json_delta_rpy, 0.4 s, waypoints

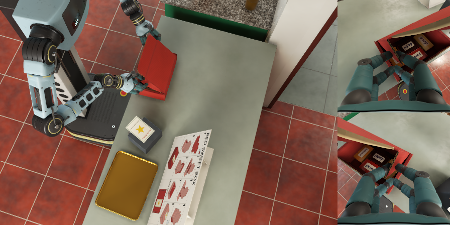R 370 -83 116, 63 38 -68, 52 -85 0, 0, tips 20 -7 131, 19 10 130, -19 4 128, -19 -6 132. L 377 131 116, 61 -41 -68, -56 -83 0, 1, tips 19 8 131, 19 -9 130, -19 -3 128, -19 7 131. Base. Camera 657 -760 1685, -8 34 -94, 97 23 0

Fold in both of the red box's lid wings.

{"right": {"position": {"x": 0.6, "y": -10.3, "z": -5.6}, "rotation": {"roll": -0.2, "pitch": 0.4, "yaw": 16.6}, "grip": 0.03, "thumb": {"thumb_x": 0.0, "thumb_y": -3.0, "thumb_z": -0.6}, "index": {"index_x": 0.0, "index_y": 2.8, "index_z": -0.1}, "middle": {"middle_x": 0.0, "middle_y": 3.1, "middle_z": 0.1}, "ring": {"ring_x": 0.0, "ring_y": -3.5, "ring_z": -0.7}}, "left": {"position": {"x": -1.5, "y": 3.5, "z": -7.4}, "rotation": {"roll": 0.4, "pitch": 0.6, "yaw": -7.0}, "grip": 0.00, "thumb": {"thumb_x": -1.0, "thumb_y": -12.3, "thumb_z": -6.3}, "index": {"index_x": 1.0, "index_y": 24.0, "index_z": -13.0}, "middle": {"middle_x": 0.0, "middle_y": 15.7, "middle_z": -9.6}, "ring": {"ring_x": 0.0, "ring_y": -24.6, "ring_z": -15.3}}, "base": {"forward": 0.1, "left": 0.1, "turn_left": 0.0}}
